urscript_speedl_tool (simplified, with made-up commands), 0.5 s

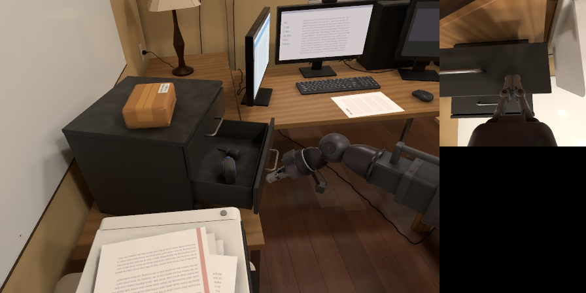R 104 573 613, -74 64 21, -27 0 -96, 0. Camera 773, -4 59 80, 100 7 0

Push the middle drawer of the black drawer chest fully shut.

speedl(in_tool([-0.082, 0.003, 0.099, 0.00, 0.00, 0.00]), a=5)
rq_move(255)
